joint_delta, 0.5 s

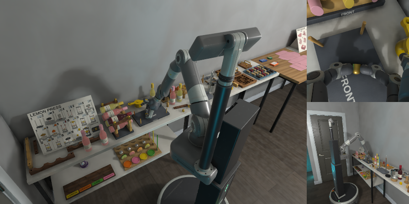R joints 32 46 12 110 52 27 -49, 623 -92 823, 36 35 -86, 78 -62 7, 14, tips 0 -23 157, 30 108 169, 0 14 159, -30 104 173. Torso joints 777. Base. Camera -285 716 1906, 56 -55 -62, -71 -70 -1

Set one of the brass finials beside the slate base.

R499491498503496503503486t500508497i500488506m500492497r500504497
